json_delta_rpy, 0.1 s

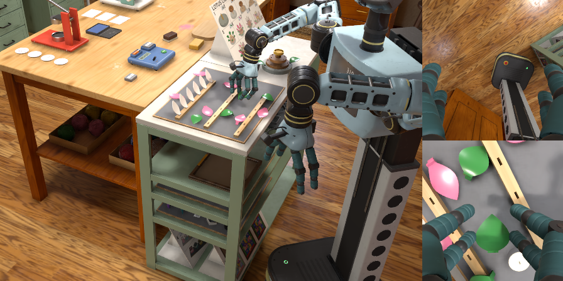R 291 -421 929, 24 9 -97, 36 -93 0, 39, tips 19 -28 131, 19 27 131, -19 28 131, -19 -28 131. L 431 349 1190, 0 0 -100, 24 -97 0, 112, tips 19 66 131, 19 -66 131, -19 -66 131, -19 66 131. Base. Camera 855 1163 1918, -22 -78 -59, -97 25 3

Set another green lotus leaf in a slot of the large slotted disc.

{"right": {"position": {"x": -3.1, "y": -3.9, "z": 14.0}, "rotation": {"roll": 0.3, "pitch": 0.5, "yaw": -0.5}}}
